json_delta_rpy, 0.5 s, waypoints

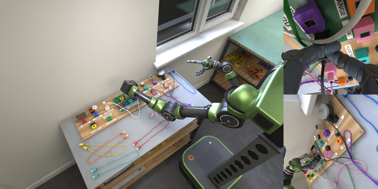R 561 -70 1025, 69 37 -62, -44 -46 -77, 126, tips 0 -75 145, 12 74 146, -12 74 146. L 701 358 867, -10 -38 -92, 89 -44 8, 0, tips 0 2 140, 12 5 140, -12 -20 148. Base. Camera -48 812 1995, 51 -33 -79, -56 -83 -2

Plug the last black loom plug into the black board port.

{"right": {"position": {"x": 1.1, "y": 0.6, "z": -0.4}, "rotation": {"roll": 0.0, "pitch": 0.1, "yaw": 0.0}, "thumb": {"thumb_x": 0.0, "thumb_y": 0.2, "thumb_z": -0.1}, "index": {"index_x": 0.0, "index_y": -0.1, "index_z": 0.1}, "middle": {"middle_x": 0.0, "middle_y": -0.5, "middle_z": 0.2}}, "left": {"position": {"x": 0.3, "y": 2.3, "z": -9.1}, "rotation": {"roll": -4.3, "pitch": 0.0, "yaw": 0.2}, "thumb": {"thumb_x": 0.0, "thumb_y": -28.2, "thumb_z": -21.4}, "index": {"index_x": 0.0, "index_y": 15.0, "index_z": -9.6}, "middle": {"middle_x": 0.0, "middle_y": 39.6, "middle_z": -20.0}}}
